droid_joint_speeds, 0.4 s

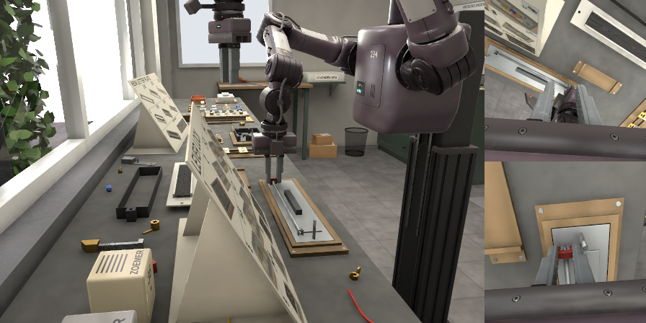R joints 109 -2 -112 94 -66 17 96, 408 69 854, 0 0 -100, -100 0 0, 18. L joints 148 12 -138 80 -76 60 -15, 528 150 1127, 0 0 -100, 41 -91 0, 27. Torso joints 651. Base. Camera 592 994 1191, -10 -95 -30, -99 11 -1

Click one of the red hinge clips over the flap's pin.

[0.00, 0.00, 0.00, 0.00, 0.00, 0.00, 0.00, 0.70, 0.00, 0.00, 0.00, 0.00, 0.00, 0.00, 0.00, 0.75, 0.000, 0.000, 0.000, 0.000]
